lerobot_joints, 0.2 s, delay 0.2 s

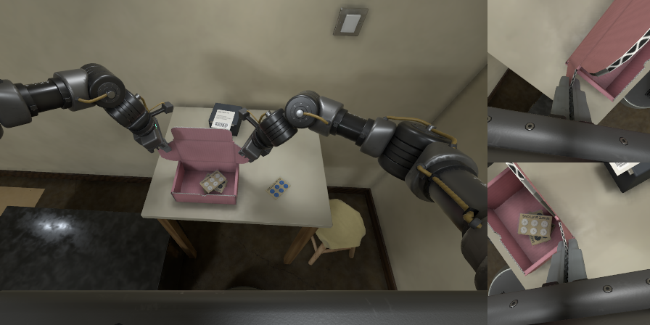R joints 60 16 -76 82 -56 -28 74, 582 2 167, 29 42 -86, 87 -49 5, 2. L joints 79 36 -101 81 -56 -4 67, 597 251 168, 15 -21 -97, -92 -39 -6, 2. Torso joints 906. Base. Head 0 56. Camera 121 0 789, 56 0 -83, 0 -100 0
{"right_j1.pos": 60.2, "right_j2.pos": 15.5, "right_j3.pos": -75.6, "right_j4.pos": 81.8, "right_j5.pos": -56.2, "right_j6.pos": -28.5, "right_j7.pos": 74.3, "right_grip.pos": 2, "left_j1.pos": 78.8, "left_j2.pos": 35.7, "left_j3.pos": -101.2, "left_j4.pos": 81.4, "left_j5.pos": -56.2, "left_j6.pos": -3.7, "left_j7.pos": 66.7, "left_grip.pos": 2, "t1.pos": 905.8, "forward.pos": 0.0, "left.pos": 0.0, "turn_left.pos": 0.0, "pan.pos": 0.0, "tilt.pos": 56.2}

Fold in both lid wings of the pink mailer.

{"right_j1.pos": 56.0, "right_j2.pos": 14.5, "right_j3.pos": -74.4, "right_j4.pos": 88.5, "right_j5.pos": -55.0, "right_j6.pos": -44.9, "right_j7.pos": 90.8, "right_grip.pos": 0, "left_j1.pos": 75.5, "left_j2.pos": 38.2, "left_j3.pos": -97.2, "left_j4.pos": 89.3, "left_j5.pos": -56.0, "left_j6.pos": -14.6, "left_j7.pos": 86.2, "left_grip.pos": 0, "t1.pos": 905.1, "forward.pos": -0.1, "left.pos": 0.0, "turn_left.pos": 0.0, "pan.pos": 0.0, "tilt.pos": 56.1}
